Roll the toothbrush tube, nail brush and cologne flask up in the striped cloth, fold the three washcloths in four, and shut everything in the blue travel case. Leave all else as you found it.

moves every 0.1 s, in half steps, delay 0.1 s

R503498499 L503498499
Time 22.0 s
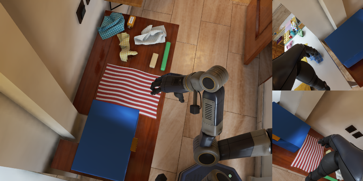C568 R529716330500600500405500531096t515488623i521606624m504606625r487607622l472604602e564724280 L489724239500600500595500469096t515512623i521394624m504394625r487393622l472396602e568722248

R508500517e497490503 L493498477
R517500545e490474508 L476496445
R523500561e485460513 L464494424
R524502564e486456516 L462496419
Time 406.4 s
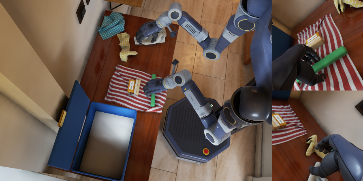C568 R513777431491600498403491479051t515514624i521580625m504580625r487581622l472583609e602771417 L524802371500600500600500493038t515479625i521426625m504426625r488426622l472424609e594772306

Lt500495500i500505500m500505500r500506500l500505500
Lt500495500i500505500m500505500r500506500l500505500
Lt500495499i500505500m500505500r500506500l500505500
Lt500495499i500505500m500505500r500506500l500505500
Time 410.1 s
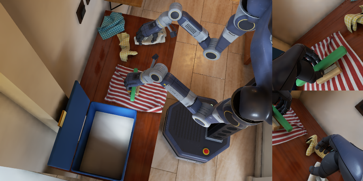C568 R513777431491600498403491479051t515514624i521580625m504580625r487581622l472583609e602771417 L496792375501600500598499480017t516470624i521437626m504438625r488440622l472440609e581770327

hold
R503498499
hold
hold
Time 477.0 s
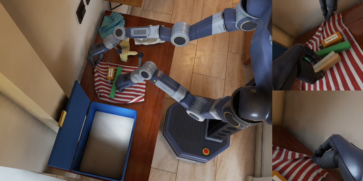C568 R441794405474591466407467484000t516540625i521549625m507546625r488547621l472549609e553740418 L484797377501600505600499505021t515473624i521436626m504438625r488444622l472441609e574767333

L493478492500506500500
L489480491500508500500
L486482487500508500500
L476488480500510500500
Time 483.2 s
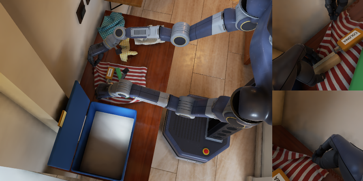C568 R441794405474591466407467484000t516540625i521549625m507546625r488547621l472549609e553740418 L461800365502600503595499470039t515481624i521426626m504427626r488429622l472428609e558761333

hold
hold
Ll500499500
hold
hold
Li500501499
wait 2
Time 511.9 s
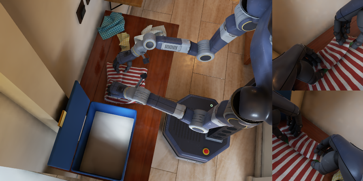C568 R480797397484595474403480489027t515526624i521567626m504568625r487567622l472570610e590768413 L475797369488597521590520462026t515474624i521432625m504434625r487433621l471432610e575770319

R506498501t500501500 L506498496r500499501l501497500
R506498501 L508498497t500499500
R509498500 L508498497r500501500
R509500500
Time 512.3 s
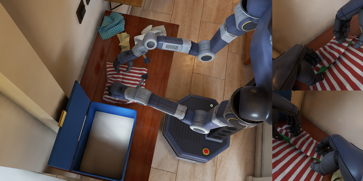C568 R482797397484595474403480489030t515524624i521570625m504570625r487569622l472572609e591769413 L476797368488597521590520462031t515477624i521431625m504430625r488429622l472428609e576770318

L504500500
hold
L503498499
hold
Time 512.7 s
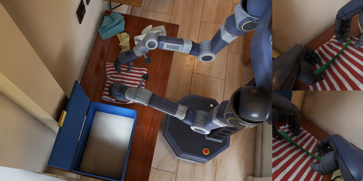C568 R482797397484595474403480489030t515525624i521570625m504570625r487569622l472572609e592769413 L477798368488597521590520462031t515476624i521431625m504430625r488430621l473428609e577771318

R502496501
R504488500 L503490499
R506478501 L505480498
R506476501 L505474498
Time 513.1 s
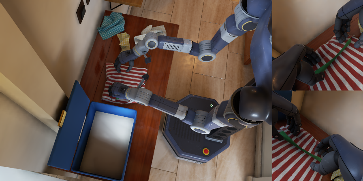C568 R483796397484595473403480489030t515525624i521570625m504570625r487569622l472572609e592769413 L477797368488597521590520462031t515476624i521431625m504430625r488430621l473428609e577771318

R505476502 L504474500
R506476501 L504474500
R504476500 L504476500
R503486499 L503486499
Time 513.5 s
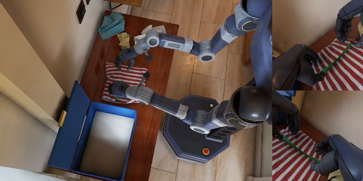C568 R484791397484595474403480489030t515525624i521570625m504570625r487569622l472572609e591769413 L478791368488597521590520462031t515476624i521431625m504430625r488430621l473428609e576770319

R503494499
hold
hold
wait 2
R520498500501502503500t500493500i500507500m500507500r500507500l500507500 L521496492499498502500t500507500i500493500m500493500r500493500l500493500
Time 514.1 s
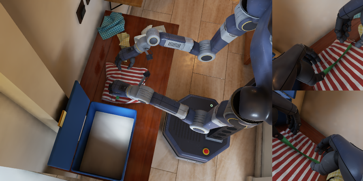C568 R484789397484595474403480489030t515525624i521570625m504570625r487569622l472572609e591769413 L478790367488597521590520462031t515476624i521431625m504430625r488430621l473428609e576770319

R539496502503506503500 L542494486501494503500
R546492501505506504500 L550494486501492503500
R547492499505506502500 L548494487501492503500
R544496500505506502500 L546496486501492503500
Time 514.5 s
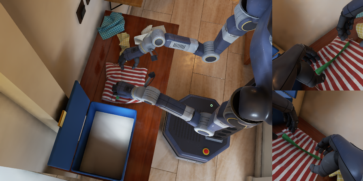C568 R490788398481595476403478492043t515518624i521576625m504576625r487576622l472578609e598771413 L485789365485597521591521466043t515482624i521424625m504424625r488423621l473421610e583772315

R543498502505506502500 L544496485501492503500
R543496502503506503500 L546496486501494503500
R543496502503506503500 L547496484502494501500
R544496500505506502500 L547496484502492501500
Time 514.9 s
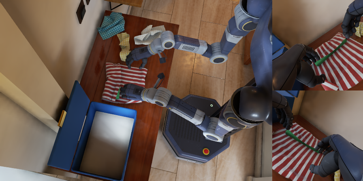C568 R500787398478595480403476496044t515518624i521577625m504576625r487576622l472578609e609772412 L495788362482596521593524471044t515483624i521424625m504423625r488423621l473421609e593772309

R542496499505504502500 L543496487499492502500
R526496501 L526498492499496502500
L508498497
L500500500
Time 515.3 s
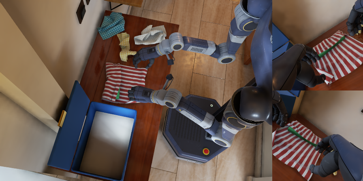C568 R508786398475596484403474498044t515518624i521577625m504576625r487576622l472578609e618772412 L503787359480596520594525476044t515483624i521424625m504423625r488423621l473421609e601771304

hold
hold
hold
R503500499
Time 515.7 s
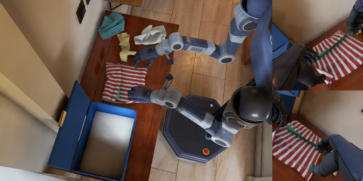C568 R507787399476596484403475498044t515518624i521577625m504576625r487576622l472578609e617772412 L503787359480596520594525476044t515483624i521424625m504423625r488423621l473421609e601771304

R503502499
R503500499500502500500
hold
hold
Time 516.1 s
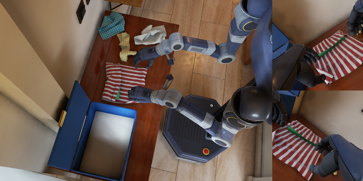C568 R507787398475596484403475498044t515518624i521577625m504576625r487576622l472578609e618772412 L503787359480596520594525476044t515483624i521424625m504423625r488423621l473421609e601771304

hold
R499510497500500491500t500503500i500499500m500499500r500499500l500499500 L499510502498502490500t500497500i500501500m500501500r500502500l500502500
R496522494500502480500t500508499i500497500m500498500 L496520505495502482500t500491500i500504500m500502500
R494526493501502478500t500501500i500498500 L492524507494502480500t500496500i500502500m500501500
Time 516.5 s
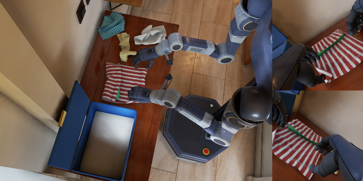C568 R508789398480597484402480499042t515519624i521576625m504576625r487576622l472578609e616772412 L503789359485597519595520475043t515482624i521424625m504424625r488424621l473422609e599772305

R495524491501502478500t500498500m500499500 L494526508495504478500t500492499i500505499m500503499
R497522492501502478500 L495524506494504480500t500504500i500499500m500501500
R496520494500502480500 L496520505493504481500m500500501
R500512496499502487500 L498512504497502488500t500506501m500499501
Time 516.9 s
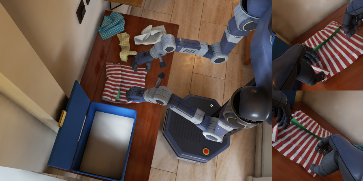C568 R507794396496599485400496500040t515519624i521574625m504575625r487575622l472578609e608772412 L501795361501599514596503472035t515477624i521427625m504426625r488425621l473423609e591772310

R501504498
Li500499500
hold
hold
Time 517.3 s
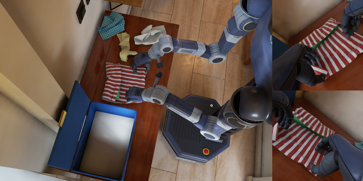C568 R507796396500599484400501501041t515519624i521574625m504575625r487575622l472578609e605772412 L501796361505599514596499471041t515481624i521425625m504425626r488425621l473423609e589772312

hold
L500500500
R499500502
hold
hold
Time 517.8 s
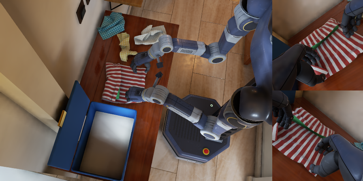C568 R506796396500599485400501501041t515519624i521574625m504575625r487575622l472578609e605772412 L501796361505599514596499471041t515482624i521425625m504425626r488425621l473423609e589772312

R503498499
hold
R503504499 L501504498
R503514499 L501514498
R502520501 L503520499
R502520501 L503522499
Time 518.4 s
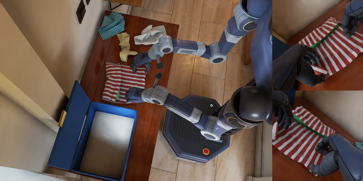C568 R506798396500599485400501501041t515519624i521574625m504575625r487575622l472578609e605772412 L501798361505599514596499471041t515482624i521425625m504425626r488425621l473423609e589772312

R502522501 L502522501
R501520498 L502520501
R503516499 L503516499
hold
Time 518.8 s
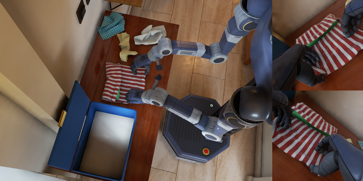C568 R506803396500599484400501501041t515519624i521574625m504575625r487575622l472578609e607772412 L501803361505599514596499471041t515482624i521425625m504425626r488425621l473423609e590772311

hold
L502500501498500499500
L502502501
R502502501
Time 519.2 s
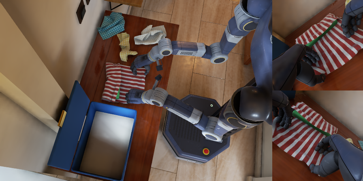C568 R506803396500599485400500501041t515519624i521574625m504575625r487575622l472578609e607772412 L501803361505599513596499471041t515482624i521425625m504426625r488425621l473423609e590772311

Lm500499500
R503504499
Rm499501500 L503504499
hold
hold
R502502501m500501501 Lm500499501
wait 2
R500502500t500505500i500496500m500496501r500494500l500495500 L500502500t500495500i500505500m500504501r500505500l500504500
R497502501 L497504501
R496504500i500496500m500495500r500494500l500495500 L497504503t500495500m500504500r500505500l500504500
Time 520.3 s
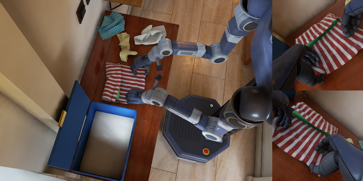C568 R506803396500599485400500501039t515520624i521574625m504574625r487574622l472577609e607772412 L501803361504599513596500471040t515481624i521426625m504426625r488426621l473424609e590772311

R496504500t500504500i500496500m500495500r500494500l500495500 L497504501t500496500i500504500m500505500r500505500l500504500
R496504500t500504500i500496500m500495500r500494500l500495500 L497504501t500496500i500504500m500504500r500505500l500504500
Rt500504500i500496500r500494500l500495500 L497504501t500496500i500504500m500504501r500505500l500505500
R498502499t500504500i500496500m500496500r500494500l500495500 L497502501t500495500i500505500m500504501r500505500l500505500
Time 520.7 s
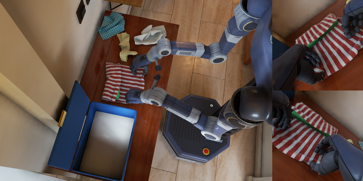C568 R505803396500599485400500501028t515525624i521568625m504568625r487566622l472570609e606772412 L500803361504599513596500471028t515475625i521432625m504432625r488433621l473429609e589772312

R496502500t500504500i500496500m500496501r500494500l500495500 L497502501t500495500i500504500m500504501r500505500l500505500
R496504500t500504500i500496500m500496501r500494500l501495500 L497504501t500495500i500505500m500504500r500505500l500505500
R496504500t500504500i500496500m500496501r500494500l501495500 L497506503t499496500i500505500m500505500r500505500l500506500
R496504498t500504500i500496500m500496500r500494499l500495500 L497504503t499495500i500505500r500505500l500506500
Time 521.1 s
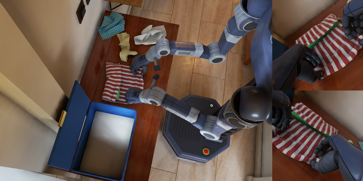C568 R503803396500599485400500501018t515530624i521563625m504562625r487559622l472563609e605772412 L498803362504599513596499471017t516469625i521437625m504437625r488439621l473435610e588772312

R496502498t500505500i500495500m500496500r500494499l500495500 L497504501t500495500i500505500m500503501r500505500l500506500
R496502498t500505500i500495500m500496501r500494500l500495500 L497504501t500495500i500505500m500503501r500505500l500506500
R496502500t500505500i500495500m500497501r500495500l500495500 L497504501t500495500i500505500m500503501r500505500l500506500
R496502500t499505500i500495500m500497501r500495500l500495500 L497504501t500495500i500505500m500503501r500505500l500506500
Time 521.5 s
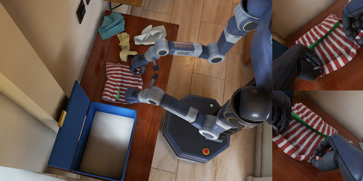C568 R502803396500599485400500501007t516535624i521558625m504557624r487552622l472557609e603772412 L497803362505599513596499471006t515464625i521443625m504443624r488445622l472443610e587772313

R498504499t499505500i500495500m500496501l500495500 L497504501t500494500i500506500m500503501r500505500l500506500
R498504499t500505500i500495500m500496501l500495500 Lt500493500i500506499m500504501r500505500
Rt500506499i500494499m500496500 L502506501t500493499i500506498m500504500
Rt500507499i500494498m500495500 Lt500497498m500505500
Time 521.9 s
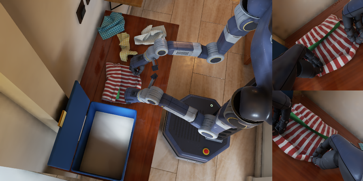C568 R501803396500599485400500501000t515539625i521553626m504551625r487547622l472551609e602771412 L496803362505599513596499471000t515461626i521447626m504447625r487451622l472450610e586772314

Rt500506499i500496499m500498500 L503506499t500498498i500503499m500505500
Rt501515495i499492497m500497499 Lm500505500
Rt503527488i498486494m500494496 Lt501484495i499506498m500501499
Rt504535482i497482491m500491495 Lt502472490i498512495m500503497
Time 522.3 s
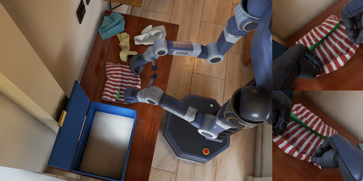C568 R501803396500599485400500501000t515540626i522550626m504550626r487547622l472549609e602771412 L496803363504599513596500471000t515463625i522449626m504451625r488453622l472451610e586772314

Lt504464483i498517492m500506495
Rt505530485i497485493
Rt505527486m503491496 L503506499m501508496
hold
